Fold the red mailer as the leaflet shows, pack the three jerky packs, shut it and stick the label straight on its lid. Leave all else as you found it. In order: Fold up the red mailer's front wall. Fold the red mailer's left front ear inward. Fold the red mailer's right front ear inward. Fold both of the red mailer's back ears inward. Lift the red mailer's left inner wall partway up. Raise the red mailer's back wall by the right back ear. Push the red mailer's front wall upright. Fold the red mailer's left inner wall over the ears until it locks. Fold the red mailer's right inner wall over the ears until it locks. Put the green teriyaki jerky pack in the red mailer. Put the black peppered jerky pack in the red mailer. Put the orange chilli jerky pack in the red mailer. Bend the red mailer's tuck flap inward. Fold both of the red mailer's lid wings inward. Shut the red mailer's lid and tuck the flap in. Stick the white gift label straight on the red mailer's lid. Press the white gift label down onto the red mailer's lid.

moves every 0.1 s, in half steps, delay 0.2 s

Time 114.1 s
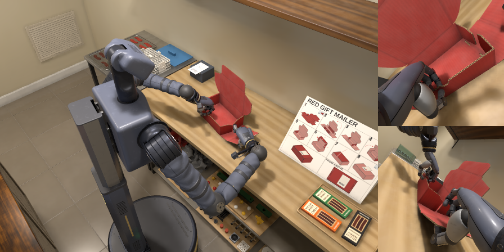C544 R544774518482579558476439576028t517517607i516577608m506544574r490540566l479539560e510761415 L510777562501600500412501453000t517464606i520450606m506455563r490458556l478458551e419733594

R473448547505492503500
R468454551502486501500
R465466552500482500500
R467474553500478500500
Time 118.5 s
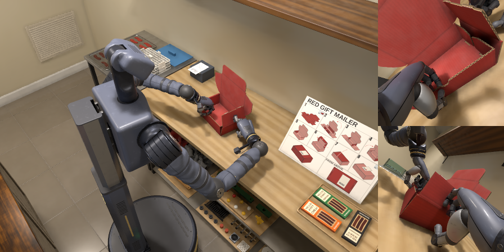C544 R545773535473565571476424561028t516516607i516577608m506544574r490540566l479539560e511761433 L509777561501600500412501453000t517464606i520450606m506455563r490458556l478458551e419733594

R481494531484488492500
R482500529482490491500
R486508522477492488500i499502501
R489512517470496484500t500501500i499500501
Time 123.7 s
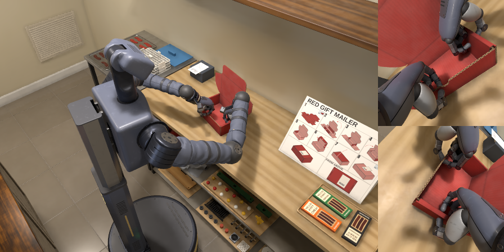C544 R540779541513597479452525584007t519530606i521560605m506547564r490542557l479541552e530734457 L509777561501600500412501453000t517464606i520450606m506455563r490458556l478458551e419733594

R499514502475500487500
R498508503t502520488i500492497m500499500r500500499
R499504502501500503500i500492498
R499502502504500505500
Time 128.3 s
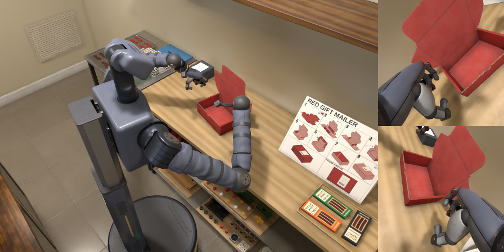C544 R544749520500600500518500598029t516516607i516578608m506543574r490540566l479539560e534739427 L496749585500600500405500470029t516483607i516423607m506456574r490460566l478461560e396710602

hold
L499500497
hold
hold
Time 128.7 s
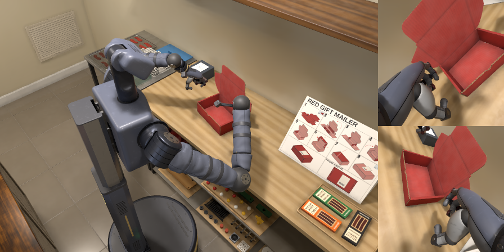C544 R544749520500600500518500598029t516516607i516578608m506543574r490540566l479539560e534739427 L496749586500600500405500470029t516483607i516423607m506456574r490460566l478461560e396710602

hold
Lt500501501i500499502m500500501
Lt501505508i500493510m499499512
Lt502514515i502483516m498486535
Lt498522514i504477513m499463546
Lt499522507i507482505m501443535
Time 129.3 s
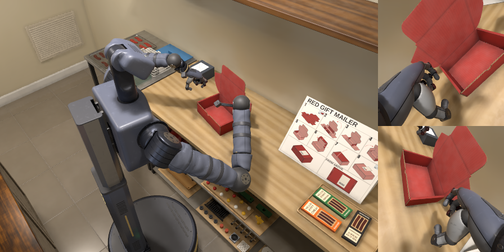C544 R544749520500600500518500598029t516516607i516578608m506543574r490540566l479539560e534739427 L496749585500600500405500470035t517487613i516417615m506457583r490460566l478461560e396710602

Lt499513502m502455515
Lt500505500i503497500m501473502
Lt499502500m500490499
Lm500496499
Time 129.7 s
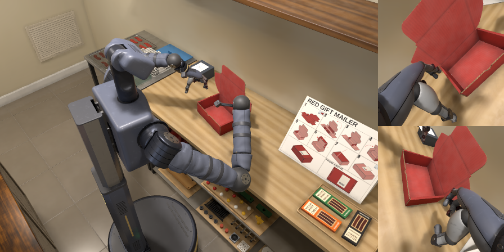C544 R544749520500600500518500598029t516516607i516578608m506543574r490540566l479539560e534739427 L496749585500600500405500470096t516511623i523395624m506400626r490460566l478461560e396710602

Rt500500501i500501502m500500501
Rt501496508i500507510m499501512 Lt500501500
Rt502487515i502517516m498513534
Rt499478514i505521513m499544546
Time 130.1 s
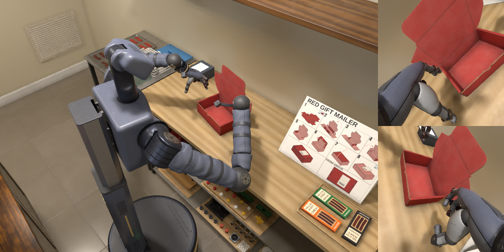C544 R544749520500600500518500598030t516516608i516579609m506543575r490540566l479539560e534739427 L496749585500600500405500470096t515512623i523396625m506393625r490460566l478461560e396710602

Rt498479507i507517505m501557535
Rt500486502m502545515
Rt499495500i503504500m501524502
Rt499497499m500509499
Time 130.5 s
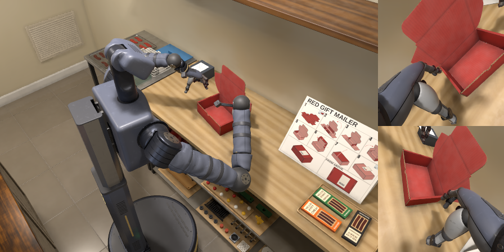C544 R544749520500600500518500598090t516492624i522603624m505592626r490540566l479539560e534739427 L496749585500600500405500470096t515512623i523396625m506393625r490460566l478461560e396710602

hold
Rt499505501i500495501m500498499
R503504495500512500500t500515501i500485501m500489500
R506508490500528500500t500516501i500486501m500488500
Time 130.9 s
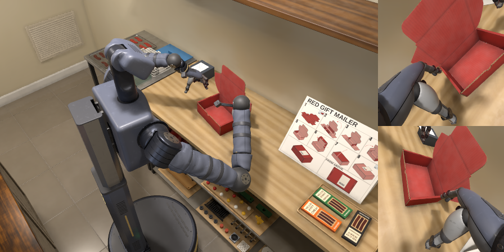C544 R544749520500600500518500598096t515489623i524606624m506606625r490540566l479539560e535739427 L496749585500600500405500470096t515512623i523396625m506393625r490460566l478461560e396710602

R507510485500536500500t500507500i500490500m500488500
R507510485500538500500t500503500m500495500
R507510485500536500500m500495500
R507512485498536499500t500502500
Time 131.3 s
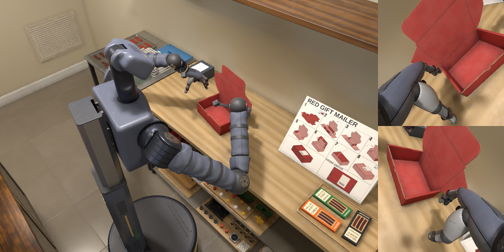C544 R545751518499600500538500592072t515503624i524589626m506592625r490540566l479539560e533740425 L496749585500600500405500470096t515512623i523396625m506393625r490460566l478461560e396710602

R510512485498536499500
R510510485500536500500
R511510483500538500500
R514508481500538500500
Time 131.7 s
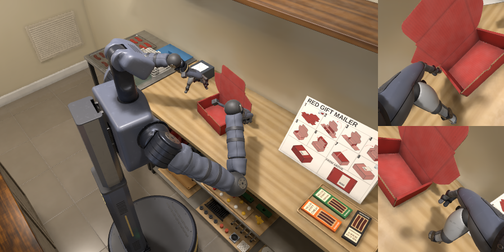C544 R547754515500600500562500578068t515505624i524588626m506589625r490540566l479539560e531743425 L496749585500600500405500470096t515512623i523396625m506393625r490460566l478461560e396710602

R517508477498536499500
R521510473498532499500
R539512456500520500500
R560512434500506500500
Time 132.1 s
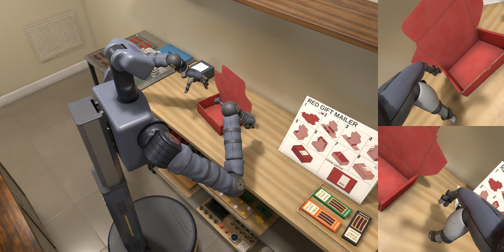C544 R550756510500600500582500558068t515505624i524588626m506589625r490540566l479539560e529745425 L496749585500600500405500470096t515512623i523396625m506393625r490460566l478461560e396710602

R571512424500498500500
R575510422500496500500e503476419
R574510423500496500500
R573510425
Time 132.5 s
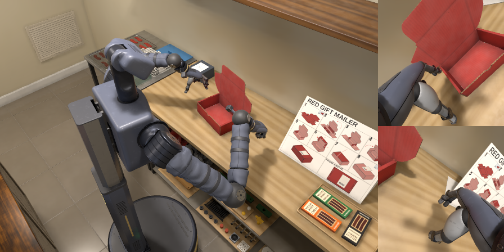C544 R563758496500600500584500554068t515505624i524588626m506589625r490540566l479539560e529744413 L496749585500600500405500470096t515512623i523396625m506393625r490460566l478461560e396710602

R573510425500498500500
R575508424500496500500
R574508423
R573510425501498498500
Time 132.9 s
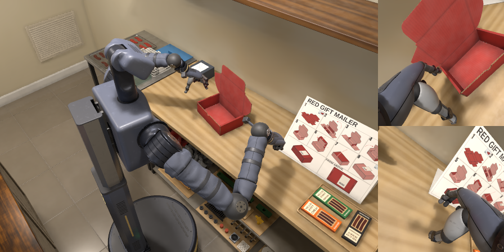C544 R580760479499600500583501556068t515505624i524588626m506589625r490540566l479539560e528739398 L496749585500600500405500470096t515512623i523396625m506393625r490460566l478461560e396710602

R573508425501496498500
R574508423
R574508423500498500500
R574510426498498499500
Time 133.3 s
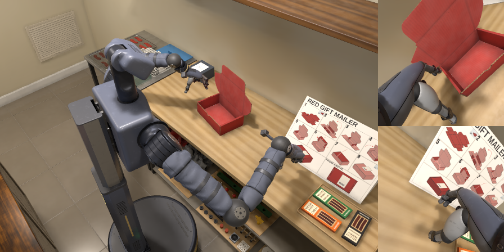C544 R596762463500600500581500558068t515505624i524588626m506589625r490540566l479539560e527734389 L496749585500600500405500470096t515512623i523396625m506393625r490460566l478461560e396710602

R574508426498496499500
R574508423
R574508423501498498500
R573510425501498498500
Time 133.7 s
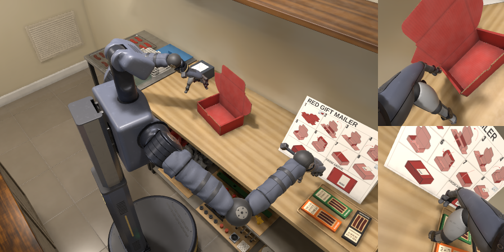C544 R613764446499600500580501560068t515505624i524588626m506589625r490540566l479539560e529730387 L496749585500600500405500470096t515512623i523396625m506393625r490460566l478461560e396710602

R573510425500496500500
R572508427
R549506452
hold
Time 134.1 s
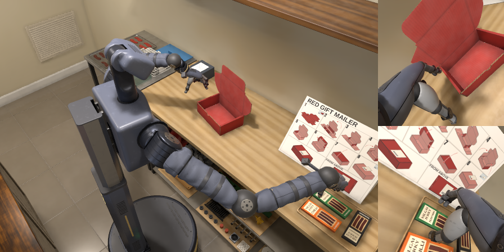C544 R629766429499600501578500562068t515505624i524588626m506589625r490540566l479539560e534725393 L496749585500600500405500470096t515512623i523396625m506393625r490460566l478461560e396710602

R501500498
hold
R500502500
R508532505498498499500
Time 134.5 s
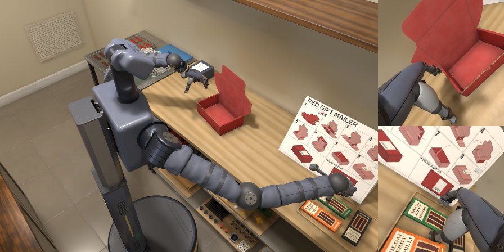C544 R633767425499600500578500562068t515505624i524588626m506589625r490540566l479539560e538722398 L496749585500600500405500470096t515512623i523396625m506393625r490460566l478461560e396710602

R517566511500494500500
R514570511
R506554506t500503500i500498500m500497500
R502530501t500505500i500496500m500495500
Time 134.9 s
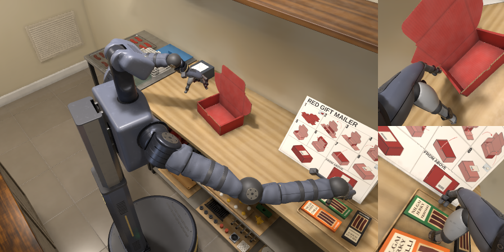C544 R635776426499600500577500564068t515505624i524588626m506589625r490540566l479539560e540722403 L496749585500600500405500470096t515512623i523396625m506393625r490460566l478461560e396710602

R498512499t500505500i500496500m500495500
Rt500505500i500496500m500495500
R500502500t500505500i500495500m500495500
Rt500504500i500495500m500495500
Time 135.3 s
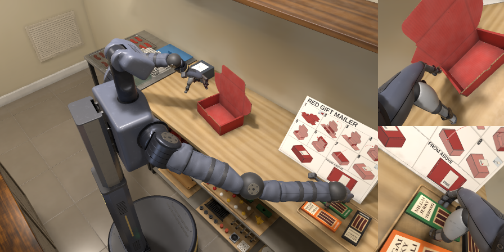C544 R636782427499600500577500564059t515510624i524584626m506584625r490540566l479539560e542722408 L496749585500600500405500470096t515512623i523396625m506393625r490460566l478461560e396710602

R500502500t500499500i500495500m500501500
Rt500506500i500499500m500498500r500500499
Rt501513499i500496500m500495499r500500497l500500498
Rt501519498i499493499m500491498l501500497
Rr500500497
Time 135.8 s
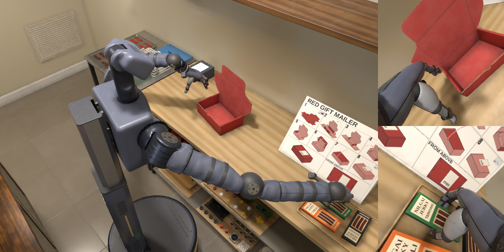C544 R636782427499600500577500564055t515511624i524581626m506582625r490540566l479539560e542722408 L496749585500600500405500470096t515512623i523396625m506393625r490460566l478461560e396710602

Rt501518497i499491499m500490498r500500497l501501498
Rr500500497l500500498
R500484500r500500497l500500498
R500442500r500500497l500500498
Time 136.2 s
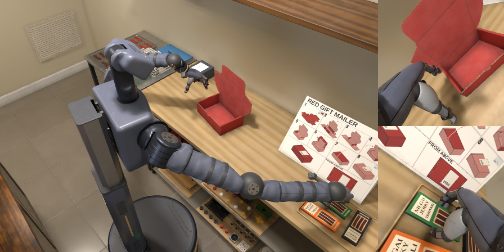C544 R636782427499600500577500564052t515513624i524581625m506581625r490540562l479540556e542722408 L496749585500600500405500470096t515512623i523396625m506393625r490460566l478461560e396710602

R494410506
R477408521t501518498r500501498l500501498
R458428540500502500500e476508445
R441460557500504500500
